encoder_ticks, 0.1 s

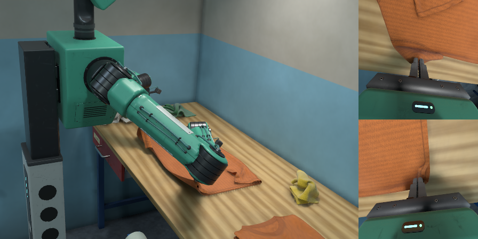R joints 47 53 -77 120 53 -83 66, 438 -231 867, 6 -2 -100, 1 -100 2, 2. L joints 43 58 -68 132 55 -89 68, 402 242 929, 9 0 -100, -1 -100 0, 3. Torso joints 739. Base. Camera -334 -1460 1696, 45 81 -37, 89 -46 6
2582,2649,1169,3419,2652,1101,2804,2,2536,2712,1278,3551,2678,1034,2823,3,739,0,0,2048

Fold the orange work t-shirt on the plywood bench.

2611,2626,1185,3362,2759,1059,2755,0,2585,2680,1303,3487,2796,977,2784,6,739,0,0,2048
